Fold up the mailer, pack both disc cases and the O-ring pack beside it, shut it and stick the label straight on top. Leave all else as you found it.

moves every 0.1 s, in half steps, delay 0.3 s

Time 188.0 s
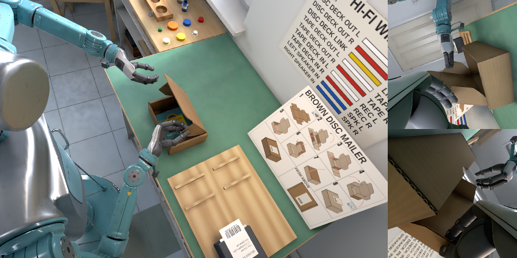C563 R517683342593476527470490595000t516532624i521544623m505546624e461709238 L488681398591537521468526591042t515483624i521426625m504426625e369649424

L556418477449460516500i500498500m500498500
Rt506519494m500496498 L547428457449460516500t500503500i500498500m500498500
L540438438449458516500i500498500m500498500
L535446424449458516500t500503500i500497500m500498500
L532450419451460515500m500498500
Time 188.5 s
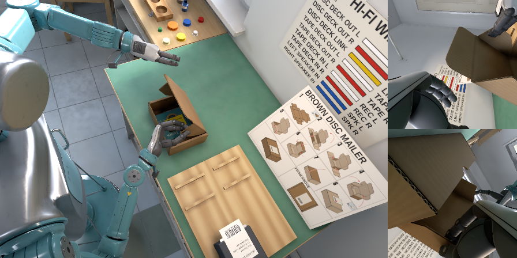C563 R517683342593476527470490595000t516532624i521544623m505546624e461709238 L502662397573562528434554552047t515484624i521422625m504422625e384655426

L529462414457464513500t500502500i500498500m500498500
L529476410465470511500t500502500i500498500m500498500
L528486408471476510500
L527492411475480509500
L527510427482486506500
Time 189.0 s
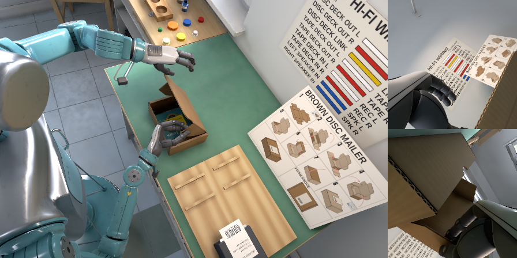C563 R517683342593476527470490595000t516532624i521544623m505546624e461709238 L511650375556581519417556501054t515487624i521419625m504419625e421665416

L523526448490492503500
L504534470494496510500e515506478
L485532481495500519500
L478532485494500522500
L480538489495500524500
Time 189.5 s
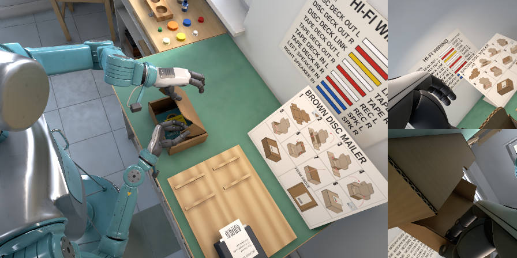C563 R517683342593476527470490595000t516532624i521544623m505545624e461709238 L516653356547588511415548480055t514488624i521418625m504418625e444665398

L483544491495500524500t502505501
L490546494495502524500t502506501
L496550498495500524500t502509501
Rt504519493i498489495m500497499 L500550500497500523500t501509501
L505552501496500521500t500510500
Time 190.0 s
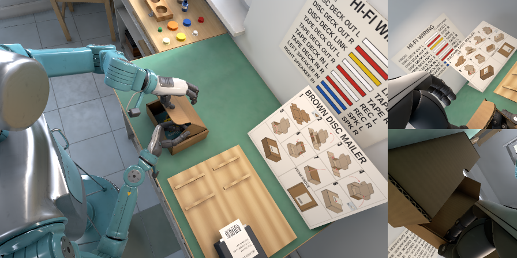C563 R517684342593477527470490595000t518532624i521544623m505545624e461709238 L511662353528596506407528478051t515484624i521418625m504418625e445667395

L509550504495500519500t500508500
L507534505496500514500
hold
Li500501500
Lt500493500i500505500m500502500
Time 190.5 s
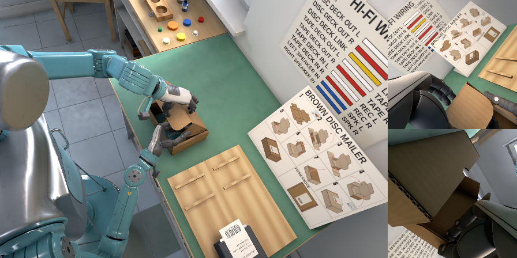C563 R517683342593476527470490595000t518531624i522544623m505546625e461709238 L512673353510599502403510477061t516493624i521418625m504418625e445670393

Lt500492500
R499500498499498498500t502511497i498494497m500498499
R501500497495494499500t500501500i500499500m500499500 Lt499492500i500505500m500502500
R501500495493492500500t500499500i500501500m500501500
R500500493492490498500t500499500i500501501m500502500
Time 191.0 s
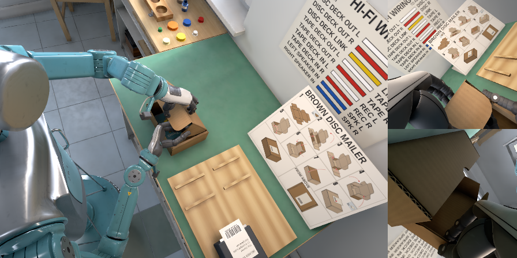C563 R517683342593476527470490595000t518531624i523544623m505546625e461709238 L512674353510600502403510477058t516492625i521418625m504420625e445670393

R499502494492488498500t500501499i499500500m500501500
R498504492491488501500t500501499i500501500m500501500 Lt500493500i500506500m500501500
R496506489490486503500t500497500i501505501m500505500 Lt500494500
R487512482491482508500t498490500i502519501m500516501 Lt500496500i500504500
R478516474488478516500t498496500i500520500m500512500 Lt500497500
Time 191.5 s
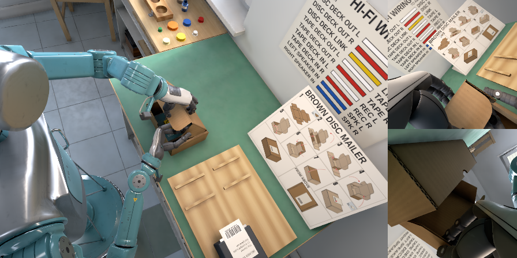C563 R517683341590477537462497592002t518529624i522545624m505547625e469706232 L512674353510599502403510477055t515489625i521419625m504421625e445670393

R469518462484470525500t498494500i500519498m500513500 Lt500498500i500503500m500499500
R474518450479464528500t499500500i498507500m499505500 Lt500499500
R492512438478464529500t499495500i498506501m499509500 Li500502500
R512504433478468526500t499493500i498505501m500508500
R527498438481472523500t499495500i499505500m500507500 Lt500499500
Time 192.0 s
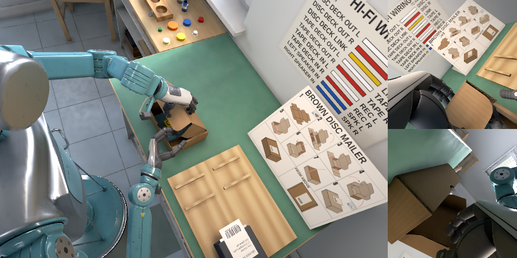C563 R511688335582494557443501582027t516522624i523565624m505562625e483696219 L512674353510599502403510477054t516489625i521419626m504421625e445670393

R535496445481476520500t499498500
R540494461491492528500t500502500
R540492489503516545500t500504500
R534494511511532559500
R533494518512538565500t500507500i500497500m500499500
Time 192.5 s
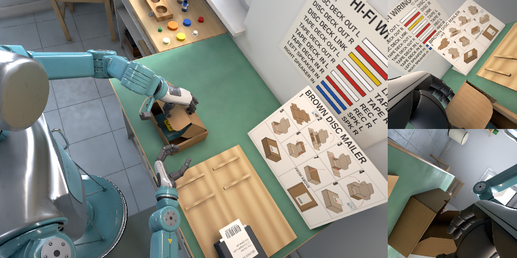C563 R516689320564522574424499565040t515517624i521571625m504572625e499664200 L512674353510599502403510477055t516490625i521419626m504421625e445670393

R536494519512538565500t500501500i500501500m500501500e493550525 Lt499499500
R536494519513538562500e494552529
R537496516513538562500
R537494516514538564500
R538494518514538564500i500501500m500501500
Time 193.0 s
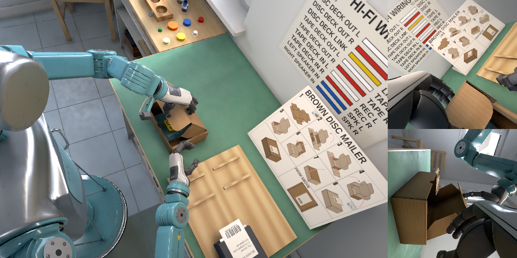C563 R525689322562552558458459581034t515522624i521571625m504572625e499667202 L512674353510599502403510477055t516490625i521419626m504421625e445670393

R539494519511538563500
R544498525504532563500t500499500i500502500m500502500
R552504539494522561500m500501500
R553512557478498550500t500498500i500502500m500502500
R551520572461470532500
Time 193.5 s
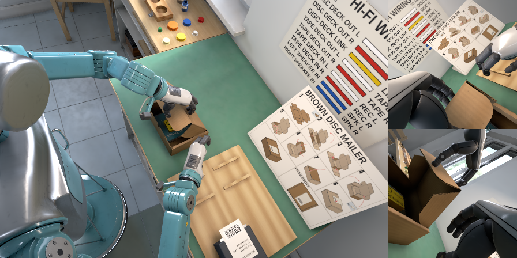C563 R535688327537581545523445580038t515520624i521573625m504574625e501678216 L512674353510599502403510477055t516490625i521419626m504421625e445670393

R544522576456454516500t500497500i500502500m500502500
R535522572460452511500
R524526567467458510500t500497500i500503500m500503500
R505536562478472506500m500502500
R488546551488486503500
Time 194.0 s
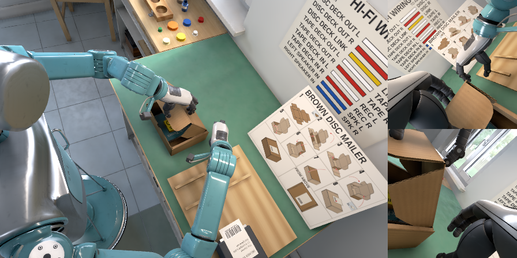C563 R546694344505598519513480597044t515518624i521576625m504576625e517664246 L512674353510599502403510477055t516490625i521419626m504421625e445670393

R489532529
hold
hold
R502502499
hold
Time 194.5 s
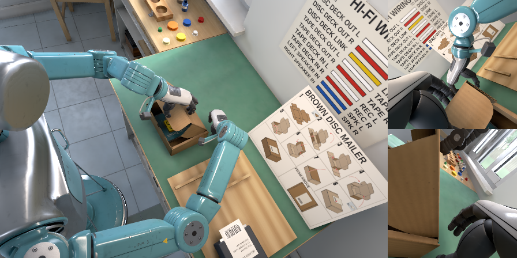C563 R545702354500600508500492600047t515516624i521578625m504578625e516661263 L512674353510599502403510477056t516490625i521419626m504421625e445670393

R495502499
R481502495
R473502493 L498510501502498496500
R470502492 L491524501503492489500
R476502495 L487534498504488484500
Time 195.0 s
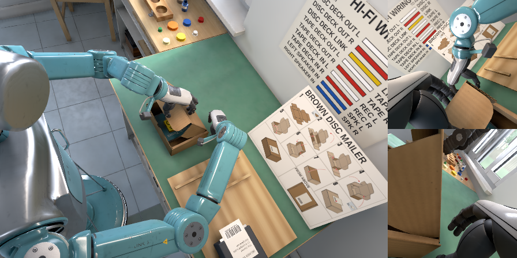C563 R543702354500600508500492600047t515516624i521578625m504578625e515662262 L512674353510599502403510477056t516490625i521419626m504421625e445670393

R489502497 L487538498506490483500
L490538499506494483500e470526512
L494540501506496483500e467524514
L497540502504498484500
L499542503504500484500
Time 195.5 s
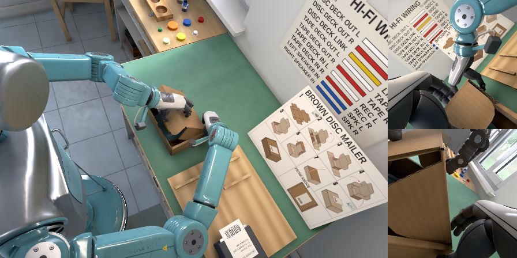C563 R539703352500600509500491600047t515516624i521578625m504578625e516664258 L509681352522597507407523470056t515491625i521420626m504421625e440676394

L499542503506500483500
L496542500508500477500
L491536496507502480500
L488528495503502494500
Ri500499501 L491518496499500503500
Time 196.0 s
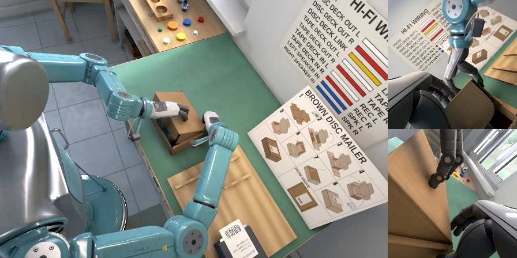C563 R539703352500600509500491600048t515516624i521579625m504578625e515664258 L509690352537592512413539471056t515491625i521420626m504421625e431683396

Lt500495500
Lt501490500i500506500m500504500
hold
hold
Lt500492499i500506499
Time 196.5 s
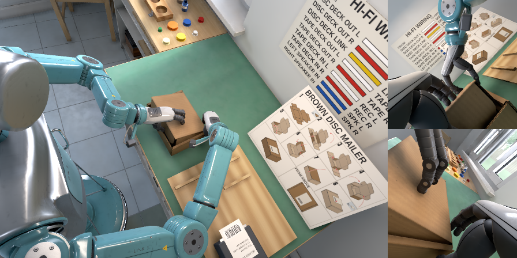C563 R539702352500600509500491600048t515516624i521578626m504578625e515664258 L507694351540591513414542471059t515493625i521418626m504419625e428685396

Ri501499499
hold
Lt500495500i500505500
L501500502496500516500t500498500i500502500m500501500
L502494503489502534500t500500501i500500501m500500501
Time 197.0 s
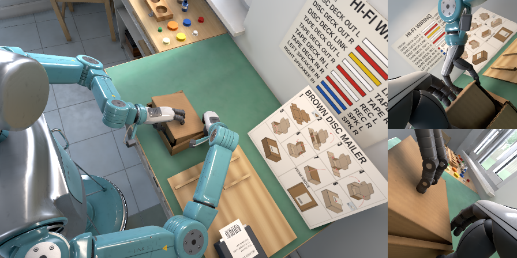C563 R539703352500600509500491600047t515516624i521578625m504578625e515664258 L507694351540591513414542471055t516490624i521420625m504419625e428685396

Ri500499500 L499492503491502533500t500501500i500499500m500499500e531476498
L496500500495502519500i500499500m500499500
L492506498496500509500t499500500i500499500m500499500
L488510495499500505500t500502500i500499500m500499500
L485516495500500507500t500507500i500492500m500492500
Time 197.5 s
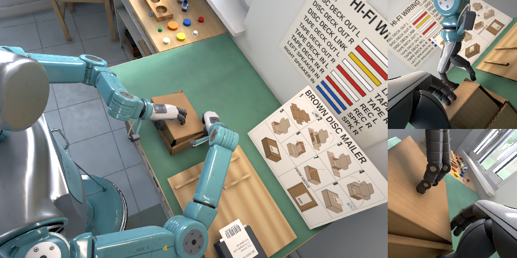C563 R539703352500600508500492600047t515516624i521578625m504578625e515664258 L506692351524597508408525470059t516492625i521418626m504418626e433682395

Ri500501500 L485522495498500508500t500508499i500489499m500489499
L488524495496500509500t499506500i500489499m500490499
L494528497496500509500i500492499m500493499
L499528498
L500526500499500505500i500501500
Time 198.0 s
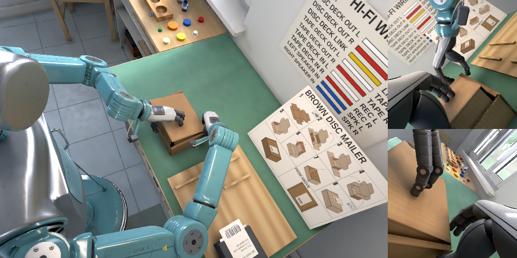C563 R539702352500600508500492600047t515516624i521578625m504578625e515664258 L503696350517598505406518470078t515499624i521406625m504405625e433683394

L498518501i500504501m501501501
Li500504501
Li500504501m500503502
Li500504500m500504502
Li500504500m500504502
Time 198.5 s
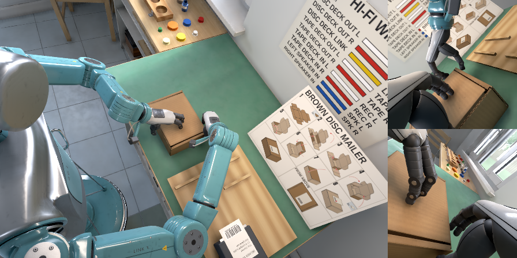C563 R539702352500600509500491600048t515516624i522578625m504578625e515664258 L502699349515599505406515469082t515500625i521404625m504402624e432685394

R503500501 L498508501m500505502
R507498500 L496496505499502505500m500506502
R513496499 L486486508499504505500
R516494500 L468486509i500499500m500507501
R514494501 L454490508500500500500m500501499
L448494507m500499499
L451498507m500498499
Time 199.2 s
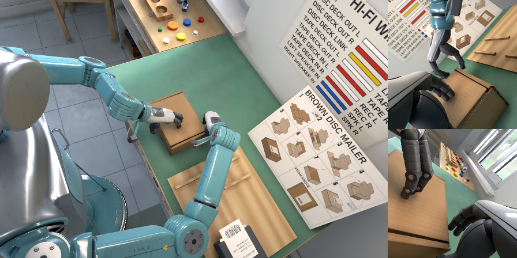C563 R541702352500600508500492600048t515516624i522578625m504578625e516663259 L500698350513599504405514471077t515500625i521408625m504408627e431684395

L462506506
L477514504e482502513
L492516502m500499500
L502516503
L504520502
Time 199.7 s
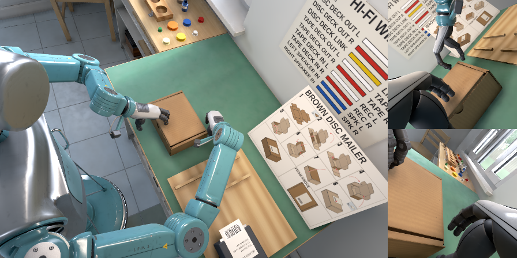C563 R542701352500600509500491600048t515516624i522578625m504578625e516663260 L489697352514599504405514471077t515500625i521407625m504408626e425686398

L504524502
hold
Lm499497502
hold
Lm500496503
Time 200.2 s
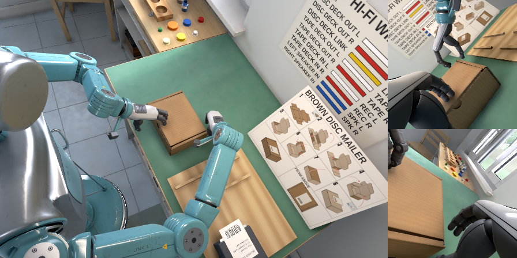C563 R542701352500600509500491600048t515516624i522578625m504578625e516663260 L488699352516599505406517471077t515500625i521407625m504409624e422686400

hold
Lm500495503
hold
hold
hold
R504502502 Lm500496502
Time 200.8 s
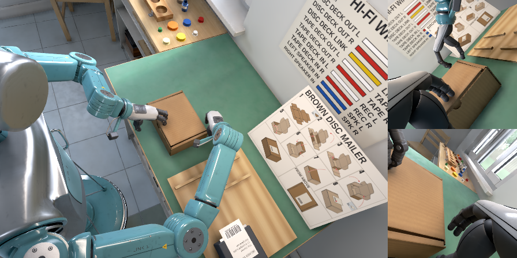C563 R542701352500600509500491600048t515516624i522578625m504578625e516663260 L488699352517598505406518471077t515500625i521407625m504408625e422686400

Lm500496502
hold
hold
L502506503
L502492503
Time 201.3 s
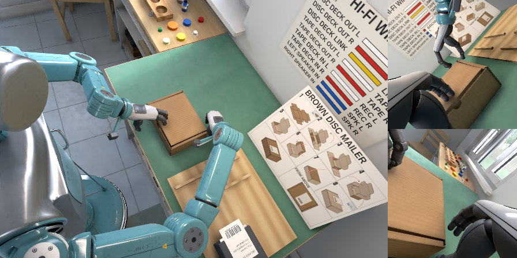C563 R542701352500600509500491600048t515516624i522578625m504578625e516663260 L488699352517598505406518471078t515500625i521407625m504407625e422686400

L504492502
Lm500501500
L500506500m500503499
L500514500m500503499
L500520500m500502499
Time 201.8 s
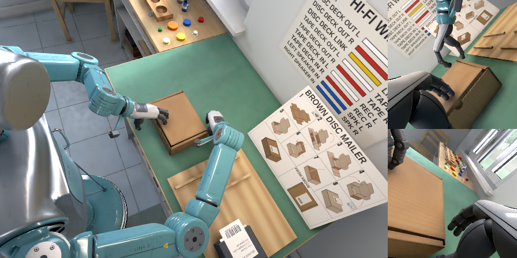C563 R542702353500600508500492600048t515516624i521578625m504578625e516663260 L489698352514599505405515471080t515500625i521407625m504403627e424686399

L500526500m500502500
L500530500m500503501
L500536500m500503501
L500536500
Lm500504502
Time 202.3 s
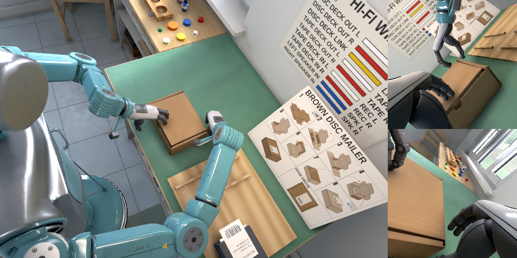C563 R542701352500600509500491600048t515516624i522578625m504578625e516663260 L489699352517598505406518471079t515500625i521407625m504405624e422687399

Lm501505502
hold
L498532501m501506503
hold
Lm501507503
R510500490500504504500 L499518503t500501500i500502501m501503502
R522494469503512512500 L500494507t501495500i500505500m501504501
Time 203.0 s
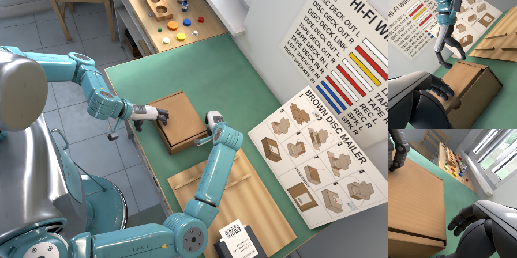C563 R542701352500600509500491600048t515516624i522578625m504578625e516663260 L489700352520598506407520471079t515500625i521407625m504404624e421687400

R524494454505522525500t500501500i500499500m500499500 L499474519491500512500t501490501i500509501m500506501
R514496455508532537500 L499458535483496507500t501483500i500512500m499507500e494476526
R502498460509540543500t500502500 L499462554471492503500t500486500i500510500m500506500
R500502461508542546500t501507500i499496500m500498500 L499482574457488502500t499505499i500498499m500502500
R497506463509542548500t500501500i499500500m500499500 L500498588448484502500t499505499i500498499m500505500
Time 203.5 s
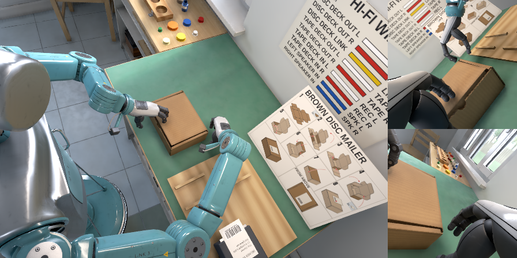C563 R545700345485598513517490598047t515516624i521578625m504578625e516664253 L489695356514599500406514469064t516491625i521415626m504410625e422684402

R490508467511542547500t500506500i500496500m500497500 L499500591446482499500t500504499i500498500
R481512472510542545500t500498500i500499500m500499500 L498502589446482499500t500497500i500504500m500505500
R474514478508542546500i500499500 L498502589446482499500t500496500m500505500
R469516483509542548500 L500510581446482499500t500495500i500505500m500505500
R467516482509542548500t500499500 L503524565443482498500t500496500i500504500m500505500
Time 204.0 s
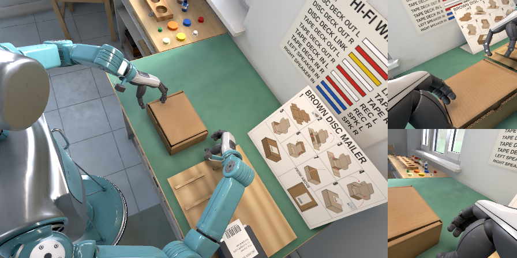C563 R543701337457585530553496585039t515521624i521575625m504575625e514669242 L488692374517592463411498455059t515490624i521417625m504416625e403683411

R467516482510542545500t500503500i500499500m500499500e475520448 L507540544443482498500t500496500i500505500m500505500
R465516483510542545500t500507500i500496500m500498500 L510554526444482500500t500496500m500504500
R463518487509542548500t500502500i500499500m500499500 L513558511449482499500t500496500i500503500m500504500
R462520490508540546500t500499500 L516558500456484500500t500499500m500501500
R462518499507530535500 L516546488469490499500t500493499i500506499m500503499
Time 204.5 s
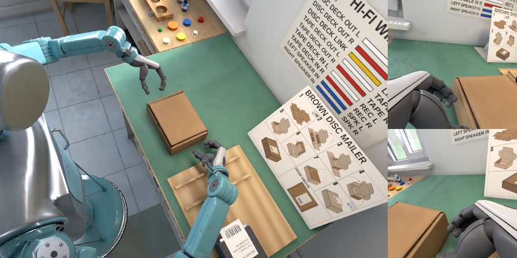C563 R533704332443557559580521557038t515521624i521573625m504574625e506677226 L490698390528558424419472448045t515483624i521424625m504424625e386685410

R470516512504516519500 L516528479486494499500t500498500i500501500m500501500
R479510519 L512512477t500492499i500505500m500503500
R486506520 L510504481t500502500i500498500m500499500
R492502514 L507502484i500498500m500499500
R494504510500500500500
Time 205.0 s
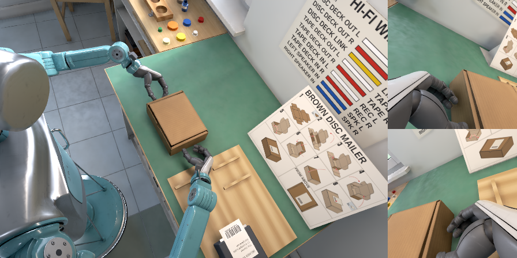C563 R524707334445539574583540540039t515520624i521573625m504574625e501682222 L494707387536539415423460450036t515478624i521428625m504427625e387692403

Lt502504501
Lt503504502i500497501
Ri501501501 Li501496501
R493502508498500501500t503501501 L503502489499502503500t504505502
R493490508494500510500 L503490489494500510500
R493476508491500521500 L505476488488498519500t504506500i500497500
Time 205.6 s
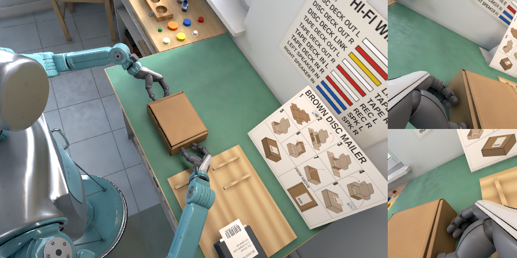C563 R524707335445539574582540540039t514519624i521573625m504574625e501682222 L495707387536539415423460450036t513478624i521427625m504426625e387692403

R493468508489502529500i501501500 L505468488480498525500t505506500
R494468510488502535500t505498500 L503470489476498530500
R494472510486502536500 L504474491477498532500t506506501i501497501
R494474510484502537500t506498501 L504476491478498534500t506506501
R493476508484502537500t506497501i500499500 L503476489478498534500
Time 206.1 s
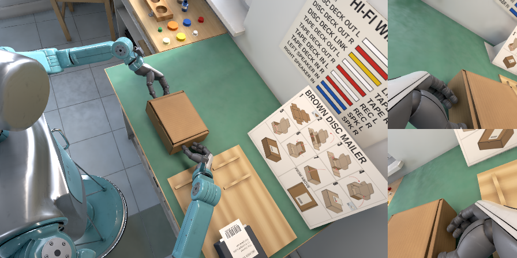C563 R524703334440535572575556535037t513522624i521574626m504574625e504680224 L495702387531535411431444454037t513479624i521427625m504426625e391690406

R493478508485504538500 L503478489478498534500t506505501
R492480509484504537500t507496501 L505482488478498534500i501500500
R492482509484504537500i500498500 L505484488478496534500
R492486509484504537500t507496501 L503486489478496534500
R493488511483504535500t508495500 L503488489479496533500i500501500
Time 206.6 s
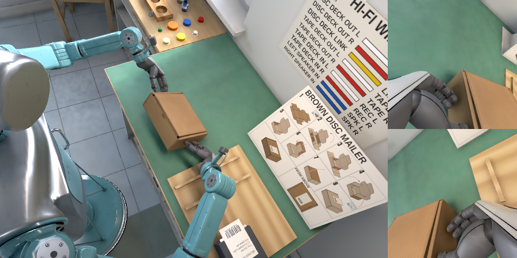C563 R524697334432524570553582523038t513522624i521575626m504574625e508676230 L494696387525524406452418467040t515480624i521425626m504426625e400685410

R493488511483504535500i500499499 L505490488480496534500
R492492509483504535500 L505492488480496534500
R492494509481504536500t507496501e512486530 L505494488480496534500
R490496510480504534500i500501500 L502498487480496534500
R492498509480504534500 L502500487481496536500i499501499
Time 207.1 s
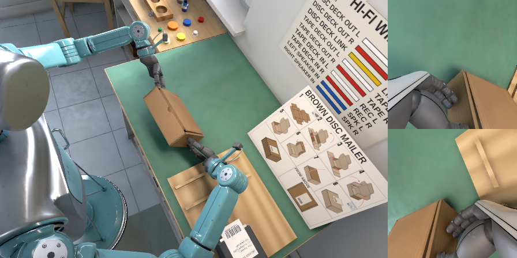C563 R524693334429510570521598507038t516520624i521573625m504574625e512673238 L494693387523510403484402486041t515481624i522425626m504426625e410681411

R490502510480502534500t504496501 L503502489483496535500t505503500i499502499
R490502510481502532500 L505504488484498532500e527484498
R490502510484502525500 L505504488486498529500e520482502
R490500510490500515500t502495501 L503502489494498517500t504503501i500500501e511486503
Rt501495502 L502500487500500507500
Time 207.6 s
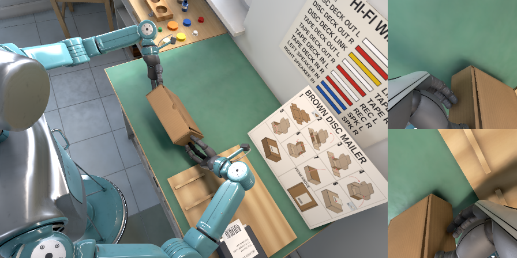C563 R524694334431500572489599490038t518521624i521573625m504574625e513671245 L494694387526500403514401504039t516480624i521427625m504426625e417678410

hold
Rt501495501 Lt500499500i500502499m500501500
Rt501496501 Lt499501501i500500499m500500501
R493496511 L506498490i500499500
R498496513502498496500 L509498492503502498500
